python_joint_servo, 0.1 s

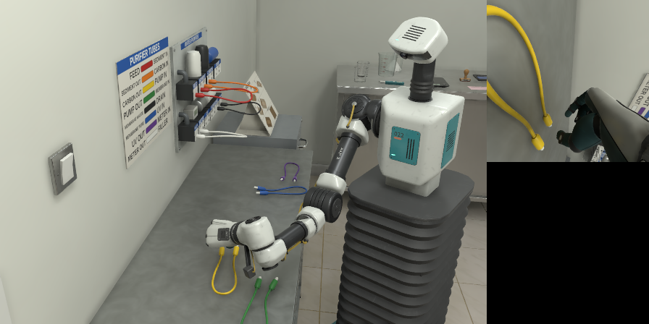R joints 47 -5 50 -66 -102 27, 530 -336 874, -63 -51 -59, 63 -78 0, 16, tips 15 25 125, 15 69 126, 6 43 74, -10 40 66, -21 40 59. Torso joints 296. Base. Camera 1422 509 1668, -70 -59 -40, -65 76 0
arm.servo_j([0.819, -0.093, 0.879, -1.151, -1.772, 0.467])
arm.gripper.move(0.016)
arm.move_thumb(0.015, 0.025, 0.125)
arm.move_index(0.015, 0.069, 0.126)
arm.move_middle(0.006, 0.043, 0.074)
arm.move_ring(-0.010, 0.040, 0.066)
arm.move_little(-0.021, 0.040, 0.059)
torso.move(0.296)
base.move(0.000, 0.000, 0.000)

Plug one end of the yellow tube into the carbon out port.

arm.servo_j([0.802, -0.085, 0.830, -1.136, -1.749, 0.521])
arm.move_ring(-0.010, 0.040, 0.065)
arm.move_little(-0.022, 0.039, 0.059)
